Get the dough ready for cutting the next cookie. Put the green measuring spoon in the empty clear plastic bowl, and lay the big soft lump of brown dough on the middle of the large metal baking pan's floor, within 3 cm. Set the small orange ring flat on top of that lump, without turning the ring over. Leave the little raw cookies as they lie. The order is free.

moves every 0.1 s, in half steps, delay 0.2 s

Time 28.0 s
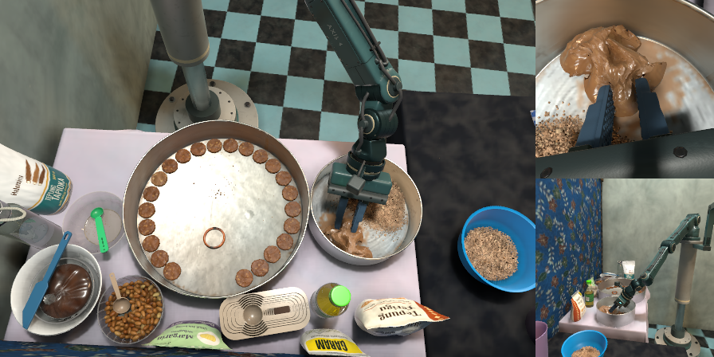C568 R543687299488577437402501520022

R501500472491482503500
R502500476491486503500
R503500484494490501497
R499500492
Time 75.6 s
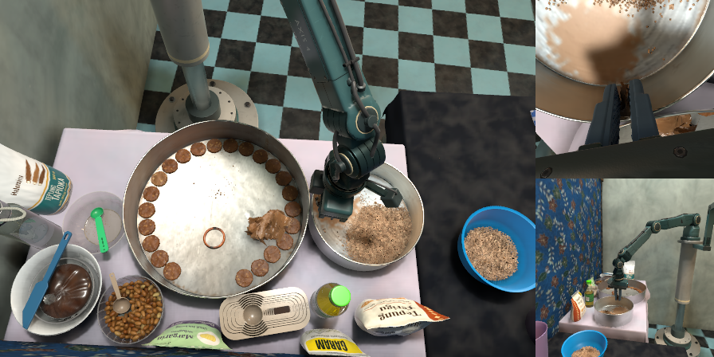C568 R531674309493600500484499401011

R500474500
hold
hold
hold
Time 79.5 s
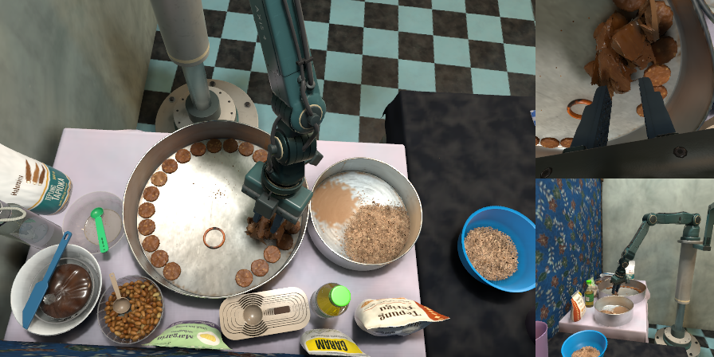C568 R502675299484595474584499446028

R500458500
R500480500
R500492500
hold
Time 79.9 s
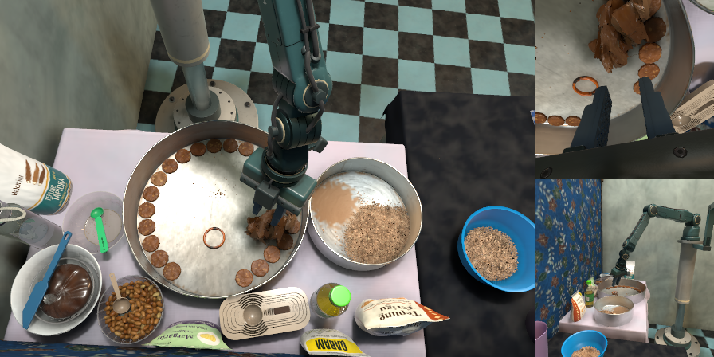C568 R502663299484595474584499446028

hold
hold
R512500504500494500500
R527502509502484500500
R552502519502468498500
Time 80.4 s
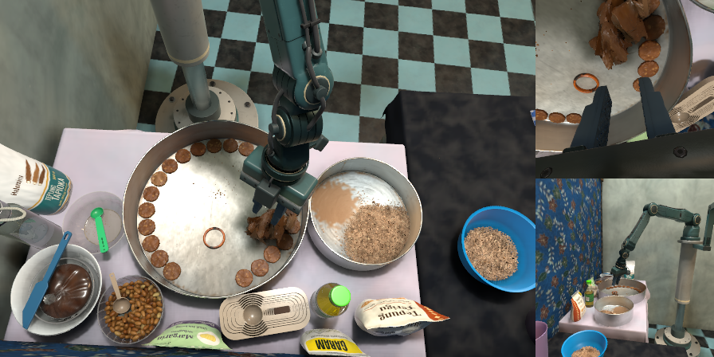C568 R502662299484595474584500446028

R575504527505454497500
R598506535503442494500
R609506537503436494500
R615506542501432494500
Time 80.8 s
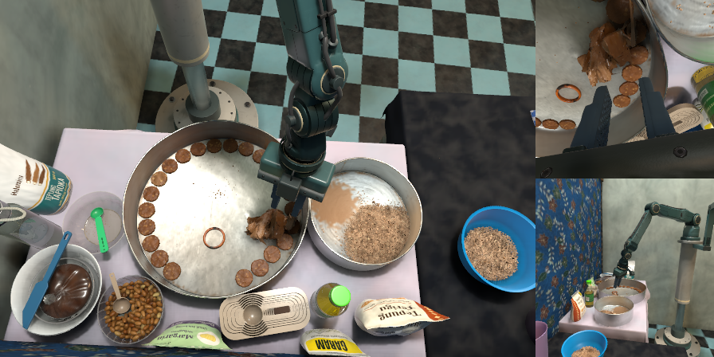C568 R513663303491596473594500466028

R615506542497430495500
R613506541493430495500
R615506542491432494500
R615506542488432496500
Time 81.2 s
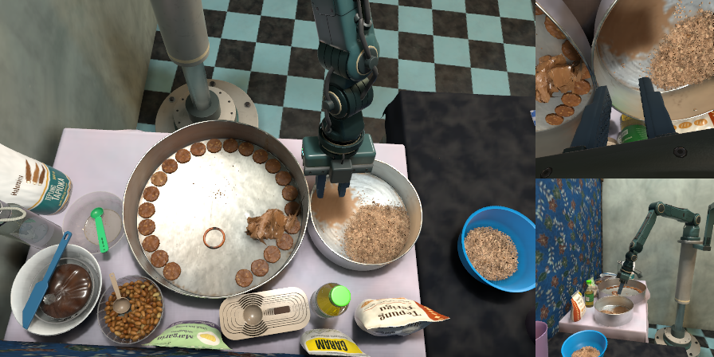C568 R535664311506596472599496511028

R612506543487434496500
R607504538487438496500
R594504534487446496500
R569502526488460498500
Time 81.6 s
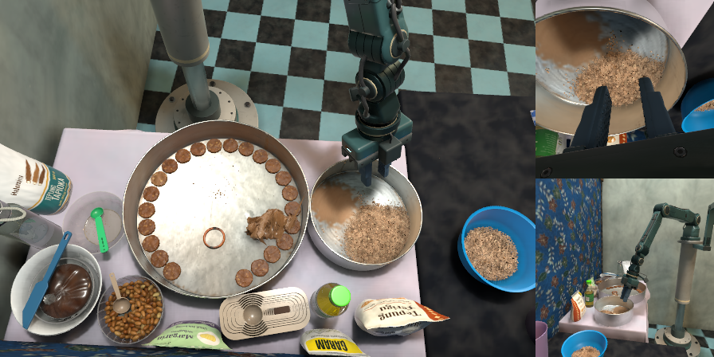C568 R556665320522593471584497553028

R544500515490474498500
R521500508
hold
hold
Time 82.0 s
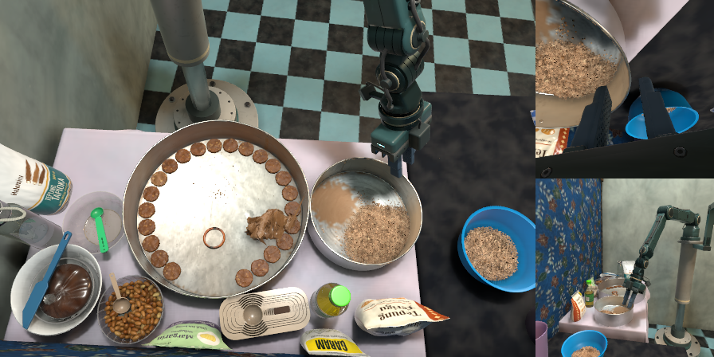C568 R569665324530591471569500573028

hold
R500512500
R500524500500498500497
R502540502
R504548503
